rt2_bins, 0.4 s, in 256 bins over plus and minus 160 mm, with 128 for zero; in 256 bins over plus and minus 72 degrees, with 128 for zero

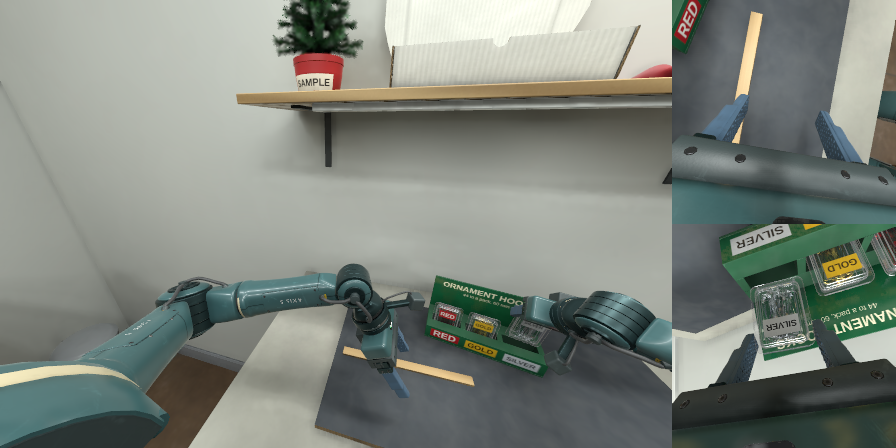R 645 -203 145, 71 4 -71, 1 100 7, 68. L 432 49 105, 9 -49 -87, -98 -17 -1, 82. Base. Camera 112 40 548, 82 40 -41, 44 -90 0

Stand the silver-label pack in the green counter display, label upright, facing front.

0 127 128 119 129 127 129 106 128 128 128 128 128 128 64 128 128 128
